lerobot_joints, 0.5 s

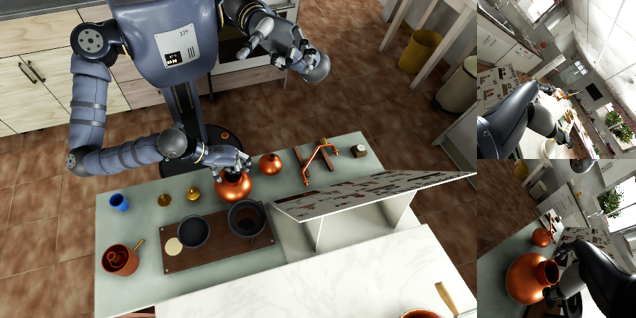R joints 51 32 -51 112 66 -66 -28, 507 -12 128, 32 12 -94, 7 99 15, 71, tips 15 3 125, 24 89 125, 6 89 125, -10 40 66, -21 39 60. L joints 75 21 -40 130 7 -103 138, 531 80 521, 78 -62 4, -62 -78 2, 96, tips 15 12 123, 23 -106 124, 6 -106 125, -10 -40 66, -21 -39 60. Torso joints 653. Camera 854 -148 834, -46 21 -86, 45 89 -2
{"right_j1.pos": 50.7, "right_j2.pos": 31.5, "right_j3.pos": -50.7, "right_j4.pos": 111.6, "right_j5.pos": 65.8, "right_j6.pos": -66.1, "right_j7.pos": -28.2, "right_grip.pos": 74, "right_thumb_x.pos": 15.2, "right_thumb_y.pos": 3.0, "right_thumb_z.pos": 124.6, "right_index_x.pos": 23.6, "right_index_y.pos": 89.4, "right_index_z.pos": 125.5, "right_middle_x.pos": 6.0, "right_middle_y.pos": 89.4, "right_middle_z.pos": 125.4, "right_ring_x.pos": -9.7, "right_ring_y.pos": 40.4, "right_ring_z.pos": 66.2, "right_little_x.pos": -21.4, "right_little_y.pos": 39.2, "right_little_z.pos": 59.6, "left_j1.pos": 74.9, "left_j2.pos": 21.4, "left_j3.pos": -39.6, "left_j4.pos": 130.5, "left_j5.pos": 6.7, "left_j6.pos": -103.4, "left_j7.pos": 138.0, "left_grip.pos": 100, "left_thumb_x.pos": 15.1, "left_thumb_y.pos": 12.3, "left_thumb_z.pos": 123.0, "left_index_x.pos": 23.2, "left_index_y.pos": -105.5, "left_index_z.pos": 124.3, "left_middle_x.pos": 5.9, "left_middle_y.pos": -106.1, "left_middle_z.pos": 125.3, "left_ring_x.pos": -9.7, "left_ring_y.pos": -39.8, "left_ring_z.pos": 66.4, "left_little_x.pos": -21.1, "left_little_y.pos": -39.0, "left_little_z.pos": 60.0, "t1.pos": 653.4}

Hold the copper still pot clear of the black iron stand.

{"right_j1.pos": 48.9, "right_j2.pos": 31.3, "right_j3.pos": -51.6, "right_j4.pos": 110.1, "right_j5.pos": 64.5, "right_j6.pos": -63.8, "right_j7.pos": -30.0, "right_grip.pos": 60, "right_thumb_x.pos": 15.2, "right_thumb_y.pos": 9.9, "right_thumb_z.pos": 124.7, "right_index_x.pos": 23.5, "right_index_y.pos": 85.0, "right_index_z.pos": 125.5, "right_middle_x.pos": 6.0, "right_middle_y.pos": 85.2, "right_middle_z.pos": 125.4, "right_ring_x.pos": -9.7, "right_ring_y.pos": 40.4, "right_ring_z.pos": 65.7, "right_little_x.pos": -21.5, "right_little_y.pos": 38.7, "right_little_z.pos": 59.0, "left_j1.pos": 74.9, "left_j2.pos": 21.4, "left_j3.pos": -39.6, "left_j4.pos": 130.5, "left_j5.pos": 6.7, "left_j6.pos": -103.3, "left_j7.pos": 138.0, "left_grip.pos": 100, "left_thumb_x.pos": 15.0, "left_thumb_y.pos": 12.0, "left_thumb_z.pos": 123.1, "left_index_x.pos": 23.1, "left_index_y.pos": -105.6, "left_index_z.pos": 124.3, "left_middle_x.pos": 6.0, "left_middle_y.pos": -106.2, "left_middle_z.pos": 125.3, "left_ring_x.pos": -9.7, "left_ring_y.pos": -39.8, "left_ring_z.pos": 66.2, "left_little_x.pos": -20.9, "left_little_y.pos": -39.1, "left_little_z.pos": 60.1, "t1.pos": 653.4}
